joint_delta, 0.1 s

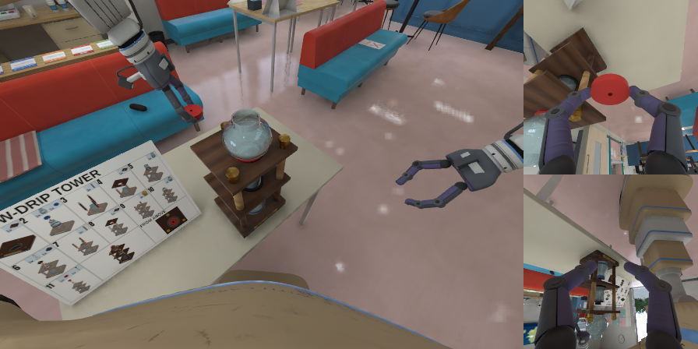R joints 119 70 -125 100 -61 38 -55, 354 -344 240, -2 57 -82, -100 -2 0, 40, tips 0 -29 146, 0 28 147. L joints 119 29 -111 73 -71 32 -20, 505 224 338, 13 -31 -94, 94 35 1, 51, tips 0 34 146, 0 -34 146. Torso joints 495. Base. Head 4 54. Camera 95 4 635, 58 4 -81, 7 -100 0

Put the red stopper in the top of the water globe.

R502501500501499500500500t500500500i500500500 L576450487522500579530485t500476493i500535488 T499 B500500500 E500500
